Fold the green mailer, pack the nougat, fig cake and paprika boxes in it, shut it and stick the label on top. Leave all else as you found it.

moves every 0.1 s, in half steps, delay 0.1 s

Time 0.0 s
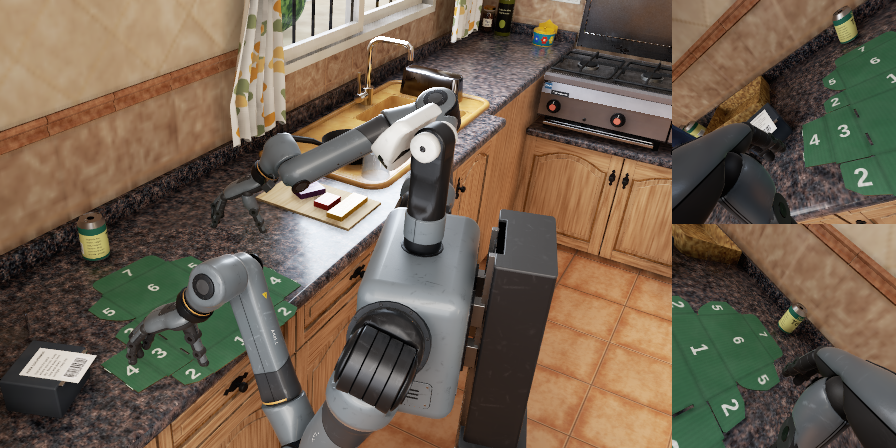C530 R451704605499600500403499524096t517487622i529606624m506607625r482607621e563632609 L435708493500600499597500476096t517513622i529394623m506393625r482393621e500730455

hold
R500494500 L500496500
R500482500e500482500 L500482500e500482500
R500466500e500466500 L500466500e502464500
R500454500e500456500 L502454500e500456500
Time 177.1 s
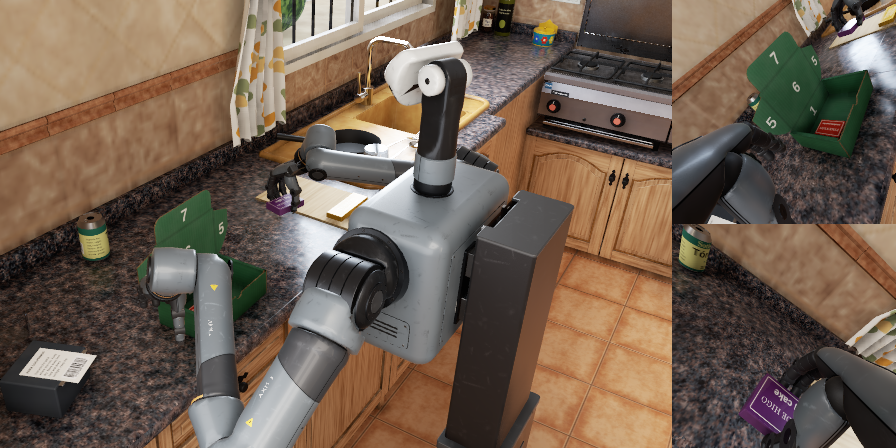C530 R475709638499600500424499565050t517514624i527580624m506580625r485579621e583676610 L431702511497600506547507412096t517513622i529394623m506393624r482393621e476688409

R476498393500486498500
R474498393500488500500
R469500396498488500500
R463502397498488500500
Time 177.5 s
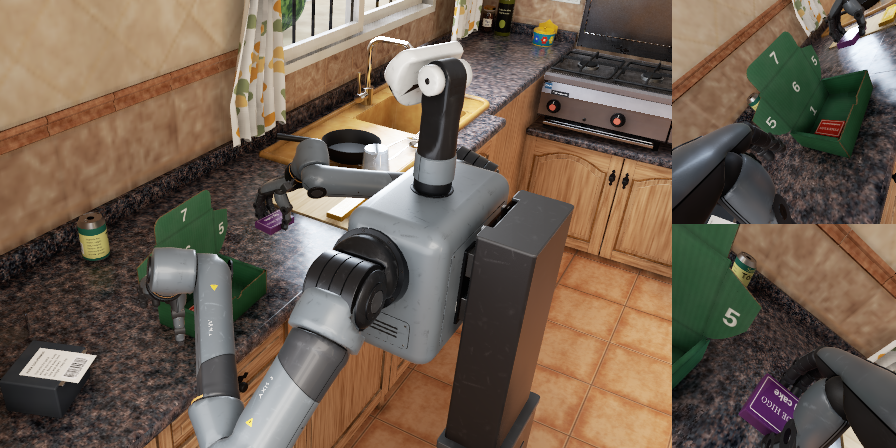C530 R468709612500600500418500557050t517514624i527580624m506580625r485579621e578681608 L431702511497600506547507412096t517513622i529394623m506393624r482393621e476688409

R456504401500490500500t502510499r500498500e443520491
R448506404500492500500e433520489
R441506408498492500500
R437508411498494500500
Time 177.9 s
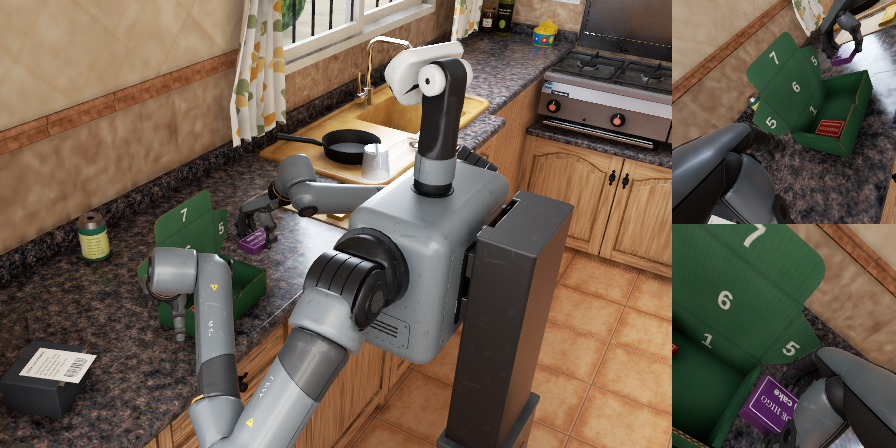C530 R459710594500600500415500552050t518514624i527580624m506580625r485579621e563686605 L431702511497600506547507412096t517513622i529394623m506393624r482393621e476688409

R436508413500496500500
R445506427500496500500
R469502459
hold
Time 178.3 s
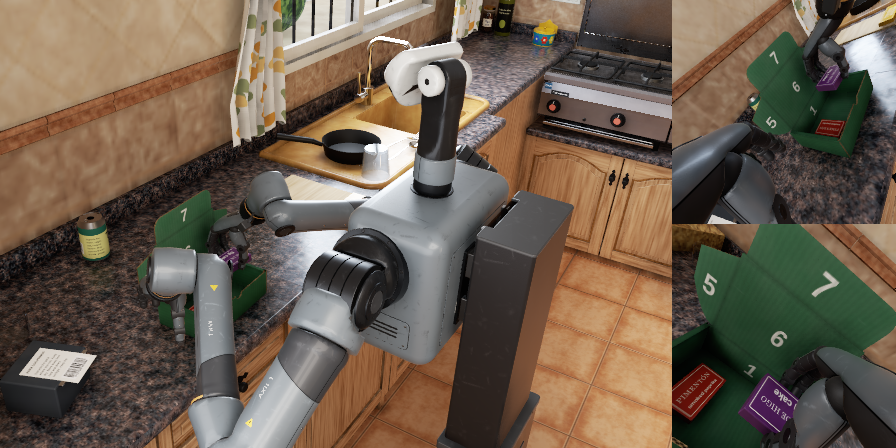C530 R447712577500600500413500549050t518514624i527580624m506580625r485579621e549688599 L431702510497600506547507412096t517513622i529394623m506393624r482393621e476688409

hold
hold
hold
hold
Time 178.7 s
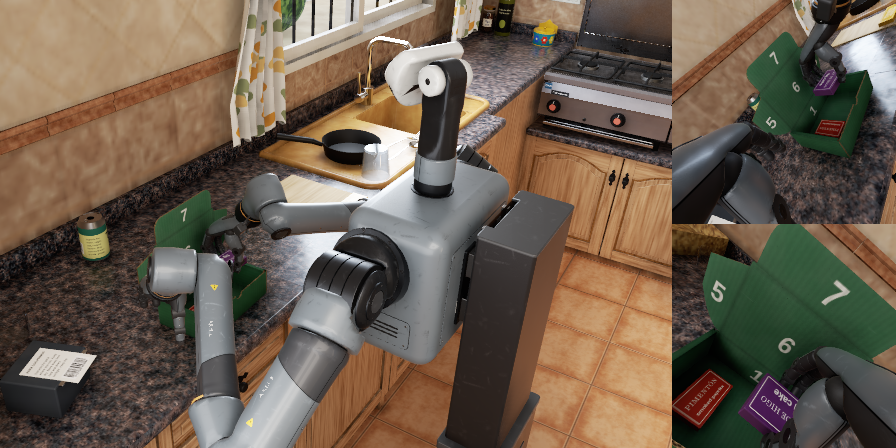C530 R447712577500600499413500549050t518514624i527580624m506580625r485579621e549688599 L431702511497600506547507412096t517513622i529394623m506393624r482393621e476688409

hold
hold
hold
Rt500510499i500494500r500498499
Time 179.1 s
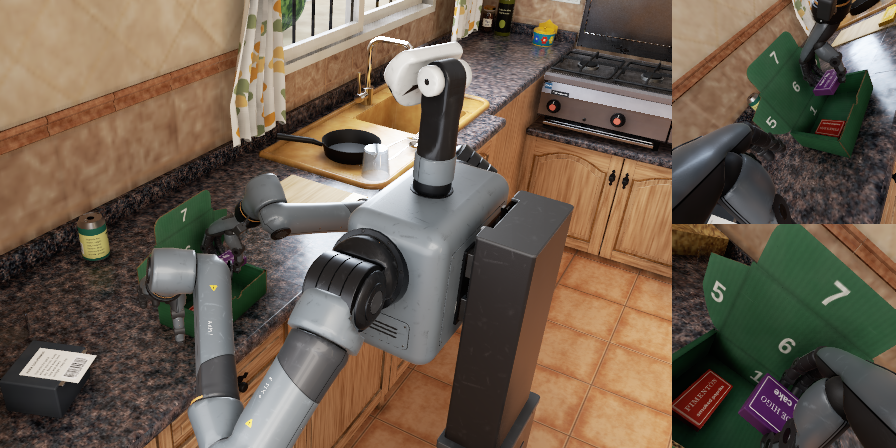C530 R447712577500600499413500549050t518514624i527580624m506580625r485579621e549688599 L431702511497600506547507412096t517513622i529394623m506393624r482393621e476688409

hold
hold
hold
hold
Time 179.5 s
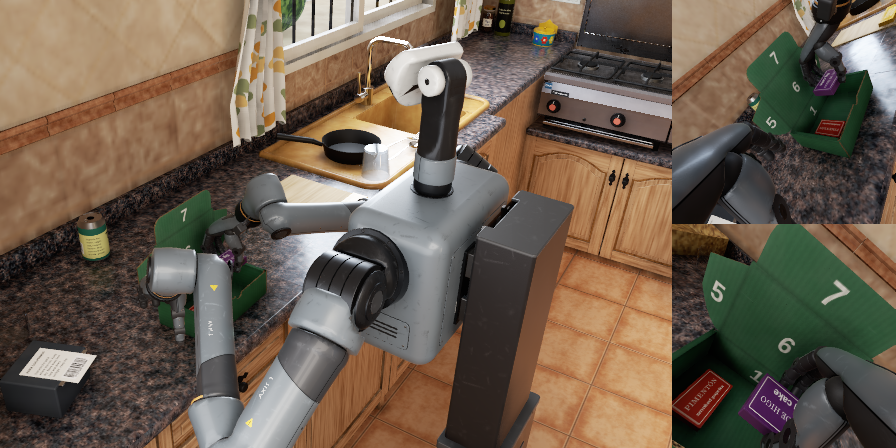C530 R447712577500600499413500549050t517514624i527580625m506580624r485578620e549688600 L431702511497600506547507412096t517513622i529394623m506393624r482393621e476688409

hold
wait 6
R500526500
R498552500t499510499
R498564500e513510493
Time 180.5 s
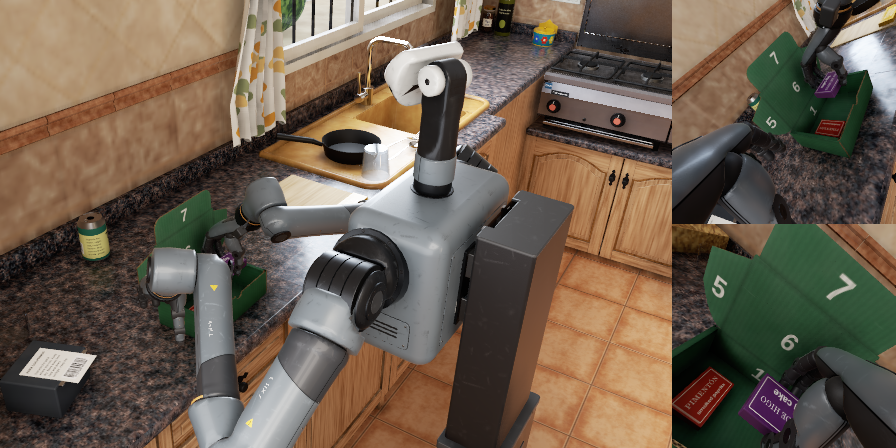C530 R447717577500600499413500549050t517514624i527580625m506580624r485578620e551690599 L431702510497600506547507412096t517513622i529394623m506393624r482393621e476688409

R498560500
R500550502
R502538500t500508500i500495500m500498500r500499500
R500530498t500503500i500498500m500499500
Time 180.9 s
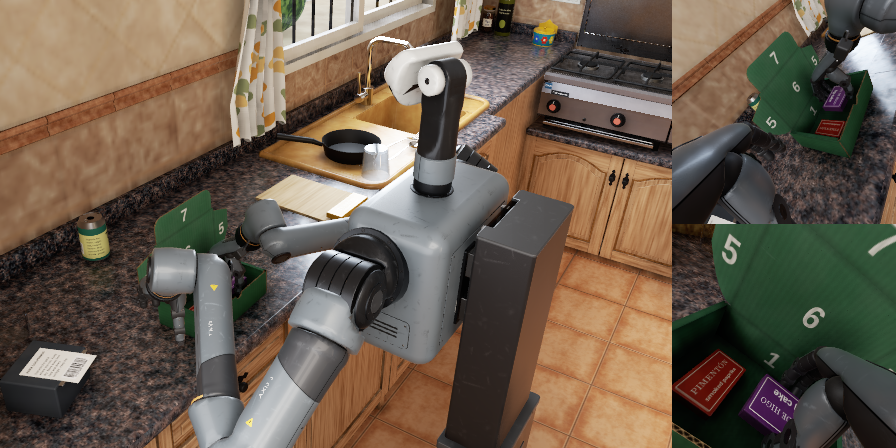C530 R446728577500600499413500549050t516514624i527580625m506580625r485579620e553692597 L431702511497600506547507412096t517513622i529394623m506393624r482393621e476688409

R500524498t500499500i500501500m500501500r500501500
R500514500t500499500i500502500m500502500r500501500
Rt500499500i500502500m500502500r500502500
Rt500498500i500503500m500503500r500503500
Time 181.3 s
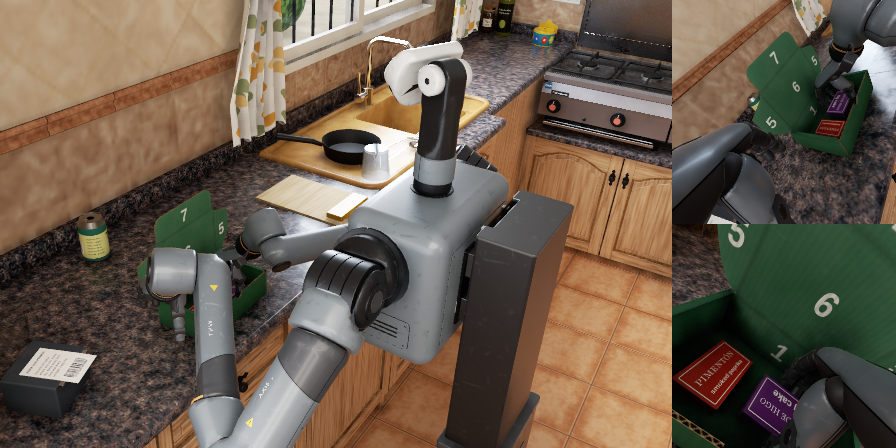C530 R446732577500600499413500549054t516511624i527582625m506582625r484580621e553693596 L431702511497600506547507412096t517513622i529394623m506393624r482393621e476688409

Rt500494500i501505500m500506500r499506500
Rt501493500i501507500m500507500r499508500
Ri500505500
hold
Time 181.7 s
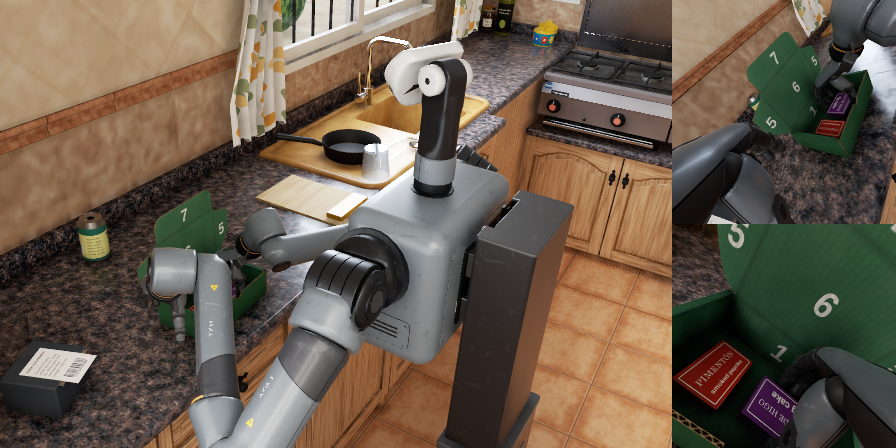C530 R446732577500600499413500549067t517505624i527589625m506589625r484588621e553693596 L431702510497600506547507412096t517513622i529394623m506393624r482393621e476688409

hold
R502454500
R502410502i500501500
R511398514t500504500i500499500m500499500e493470528
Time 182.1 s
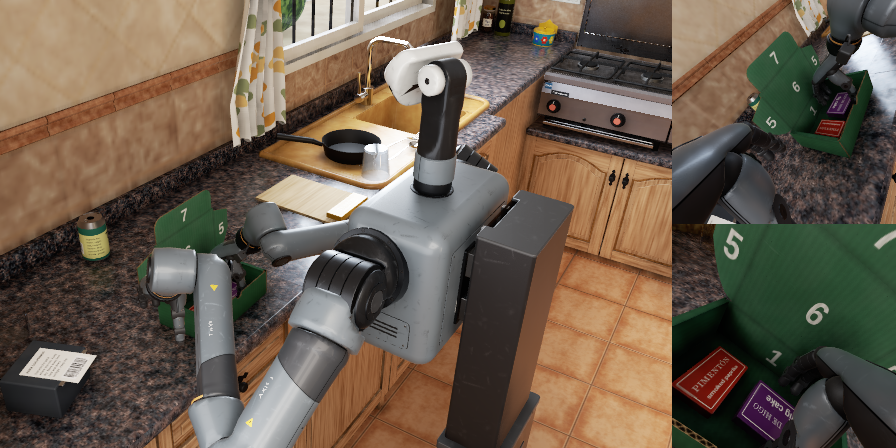C530 R447720577499600499413500549068t517504624i527589625m506589625r484589621e552691598 L431702511497600506547507412096t517513622i529394623m506393624r482393621e476688409

R525412532t500501500r500499500
R544444556t500503500
R560476576t500500499m500499500
R568494586t500502500
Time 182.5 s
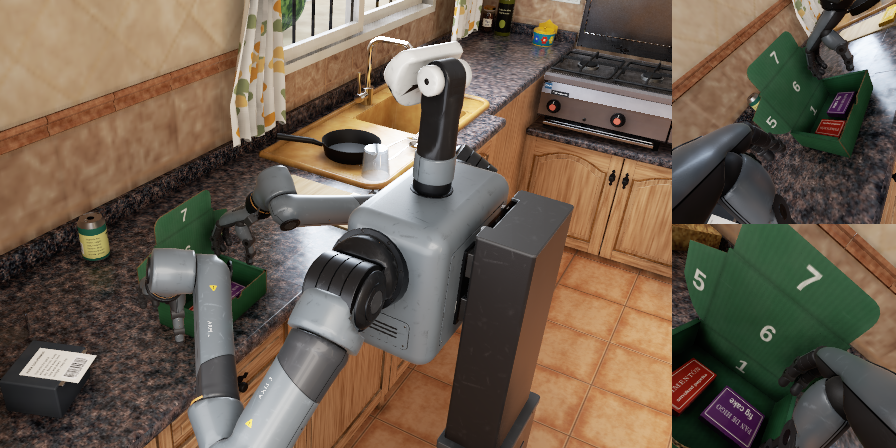C530 R455710588499600499413500549065t517507624i527588625m506588625r484588621e561686605 L431702510497600506547507412096t517513622i529394623m506393624r482393621e476688409

R566498587t500506500i500497500m500497500
R564500587500502500500t500499500i500499500m500499500
R560500588t500498500e580466514
R559502590m500501500e576462511
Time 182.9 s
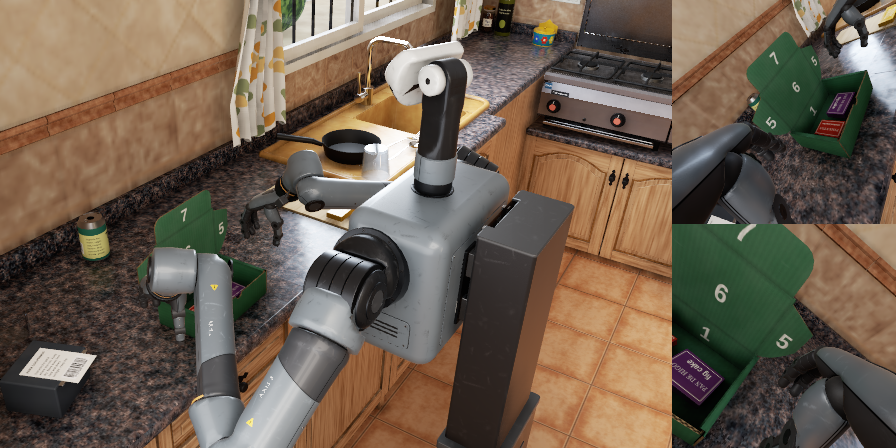C530 R469709607499600499413500550062t517508624i527587625m506586625r484588621e579680608 L431702511497600506546507412096t517513622i529394623m506393624r482393621e476688409

R559504590e569462507
R559506592500502500500
R557506593
R557504591
